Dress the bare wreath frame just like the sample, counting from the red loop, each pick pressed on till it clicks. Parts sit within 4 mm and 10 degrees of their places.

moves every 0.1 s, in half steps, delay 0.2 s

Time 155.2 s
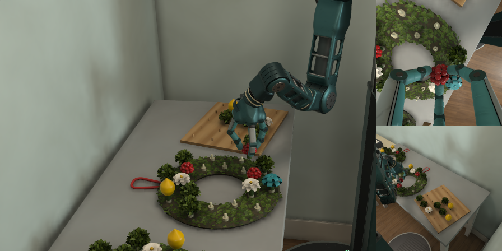C527 R534677560500600501590500457036t500474651i523513652m477513652e590653593

R501498397498490500500
R501498411498490500500
R501500429498492500500
R501500447
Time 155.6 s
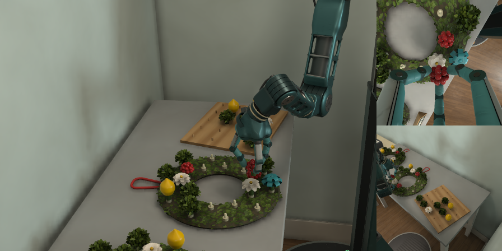C527 R534677538500600501593500464036t500474651i523513652m477513652e584649579

R501498462498496500500
R499498480
hold
R500500500
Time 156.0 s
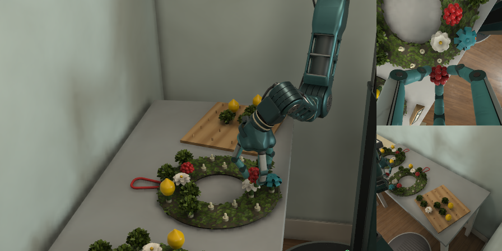C527 R534677525500600500595500468036t500474651i523513652m477513652e582646572

hold
hold
hold
R500518500
R502538502
